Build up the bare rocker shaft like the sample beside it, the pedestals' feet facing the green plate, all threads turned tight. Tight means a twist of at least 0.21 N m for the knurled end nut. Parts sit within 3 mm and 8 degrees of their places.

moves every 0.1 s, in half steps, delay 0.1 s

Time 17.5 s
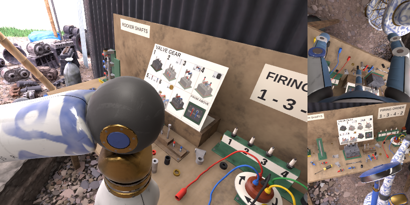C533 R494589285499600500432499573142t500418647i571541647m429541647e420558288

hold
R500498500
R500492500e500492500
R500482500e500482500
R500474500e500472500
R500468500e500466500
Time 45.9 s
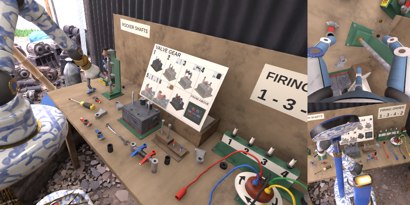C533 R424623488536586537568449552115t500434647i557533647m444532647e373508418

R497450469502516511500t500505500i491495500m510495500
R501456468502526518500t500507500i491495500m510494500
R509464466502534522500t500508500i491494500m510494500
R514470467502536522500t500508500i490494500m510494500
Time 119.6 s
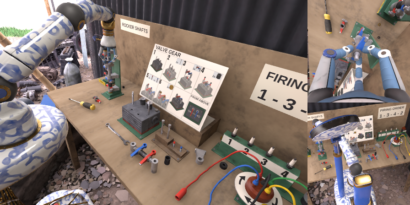C533 R435593501495600498575506566024t500474647i515506645m485508645e424525423

Rt500496498
Rt500495499
Rt500491501
Rt500489501
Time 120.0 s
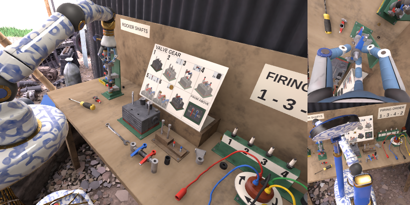C533 R435593501495600498575505566028t500468645i515506645m485508645e424525423

hold
hold
hold
hold
R493510497508500490500
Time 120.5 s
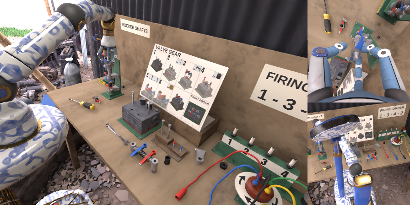C533 R435593501495600498575505566033t500460646i515506645m485508645e424525423

R492524495519500481500
R491536494528500473500
R492544491532500468500
R490548492535500466500e465440463
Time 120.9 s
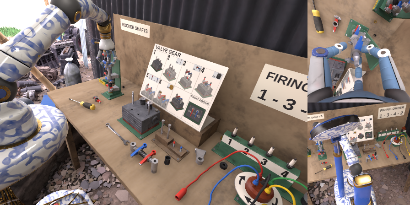C533 R435599502510599512574485565033t500460646i515504644m485508645e421513415

R490548492535500466500e451452479
R490546492529500472500
R490544492522498479500
R491538494514498489500
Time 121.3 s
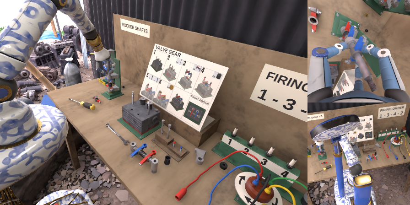C533 R435608501531589533567454558033t500460646i515504644m485508645e411506414

R492528495
R495518496
R495510496
hold
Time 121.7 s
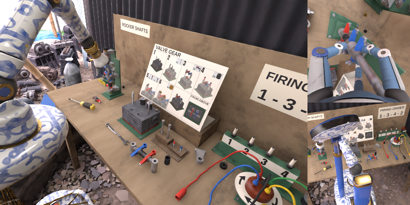C533 R435614501534586538565450557033t500460646i515505644m485508645e408507415

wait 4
Rt500497500i499498499m502496498
Rt500501500i499500500m501500500
R495502496t500499500i501500500m499500500
R496498498t500499500i502500500m498500500
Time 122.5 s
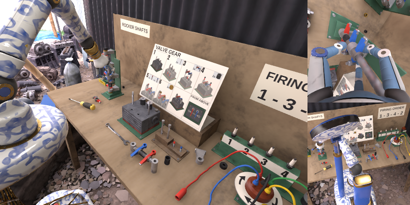C533 R434614501534586538565450557035t500459646i515507645m485511646e408507415

R496482498t500497500i503500499m498499499
R495464496t500497500m498499499
R482454479t500494500i510506500m489504500
R468456461t500496501i515511502m483508501
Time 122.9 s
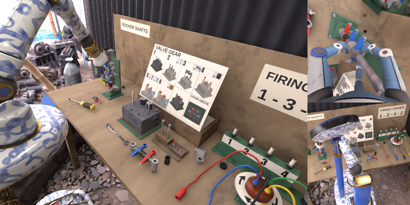C533 R433609500534586538565450557041t500456646i518507644m482511645e407504412

R471462433496498500500t500499501i514511502m486508501
R489472409492496503500t500502500
R520486394489492502500t500503500
R546498390488490503500t500504500
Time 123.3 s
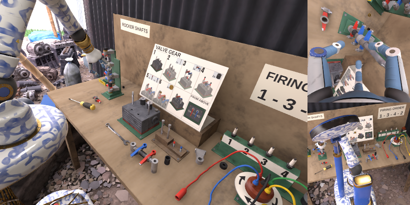C533 R429602485532588536564452560065t500454647i533518646m467519646e405494399

R564506392486490504500t500504500i501501500
R571508395486490504500t500505500
R573510396486488504500
R574512398484486505500
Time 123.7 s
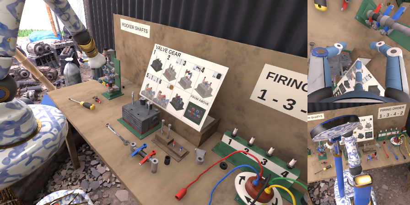C533 R442603462528591530560459569063t500459647i534519646m466519646e410489385

R578514400484486505500e551500443
R579516402484486505500
R580516403485486507500
R580516403485486507500
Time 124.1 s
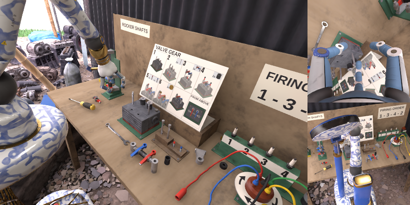C533 R458606441521595523554469578062t500461647i534519646m466519646e421490373

R583518404485486507500
R583520404485486507500
R583522407487486506500
R583522407487484506500
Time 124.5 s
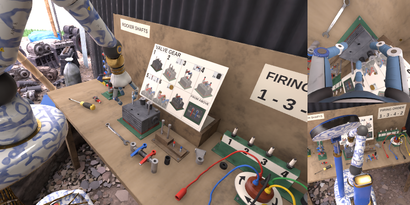C533 R475610421513598516547480586062t500461647i534519646m466519646e432494363

R583524407487484506500e553536449
R581526408487486506500e552542452
R582528409487488506500
R582528409487488506500
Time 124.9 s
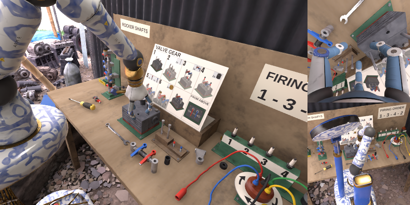C533 R492616401507599509537489592062t500461647i534519646m466519646e443503352

R582532409490488506500
R581536412492488505500
R579542416492490503500
R576546418492492503500
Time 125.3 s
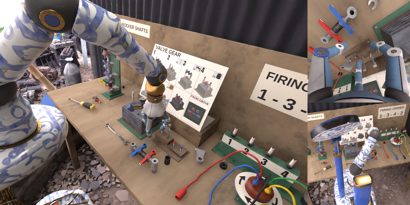C533 R509623383501600503529497596062t500461647i534519646m466519646e454515345

R564550433e539564475
R547550451
R526538474
R511522491
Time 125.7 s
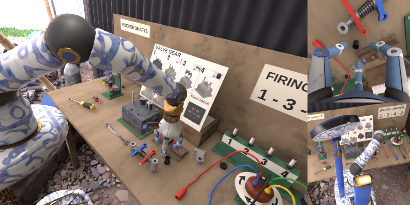C533 R521633369499600500527500596062t500461647i534519646m466519646e460527341

R502510499
hold
hold
hold
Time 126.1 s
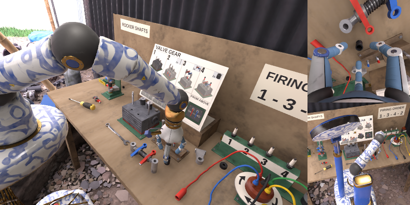C533 R522635369500600500527500596062t500461647i534519646m466519646e461527341

hold
R502518503t500506500i495498500m505497500
R503536505t500511500i491495500m509495500
R505544504t500504499i495497499m505497499
R501540502t500501500i499500500m501500500
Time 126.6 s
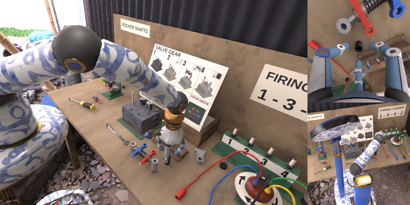C533 R523640370500600500527500596049t500468647i529516646m472516646e463531342

R498530501t500503500i497499500m503499500
R500518500t500505499i495497499m505497499
Rt500501500i499499500m501499500
R500502500t500501500i499499500m501499500
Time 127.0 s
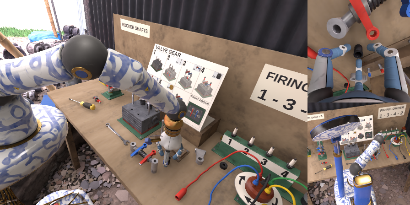C533 R523646370500600500527500596042t500471646i525515646m475515646e464534342

Rt500506499i493496498m507496498
Rt500501500i499499500m501499500
Rt500500501i500500501m500500501
Rt500503501i499499502m501499502
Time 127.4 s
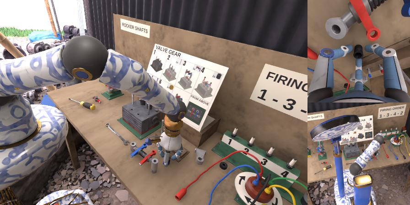C533 R523646370500600500527500596036t500473646i522513645m478513645e464534342

Rt500504501
Rt500505500i496498500m504498500
Rt500505500i495497500m505497500
Rt500506500i495497500m505497500
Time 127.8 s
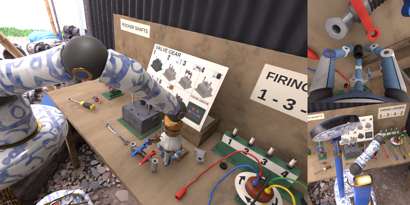C533 R523646370500600500527500596031t500477647i521512647m480512647e464534342

Rt500505500i495497500m505497500
Rt500505500i495497500m505497500
Rt500501499i498499499m502499499
Rt500506497i492496496m508496496
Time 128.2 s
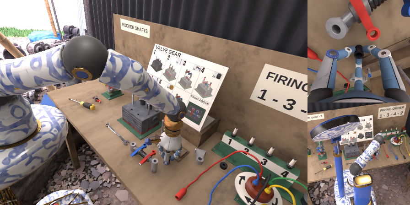C533 R523646370500600500527500596021t500482647i517509648m483509648e464534342

Rt500511494i486492492m514492492
Rt500514493i483490490m517490490
Rt500513494
Ri484491491
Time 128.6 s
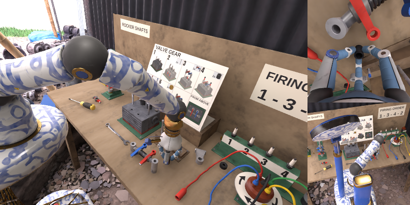C533 R523646370500600500527500596019t500483646i515509646m485509646e464534342

hold
hold
R500480500
R496458505
R484430522
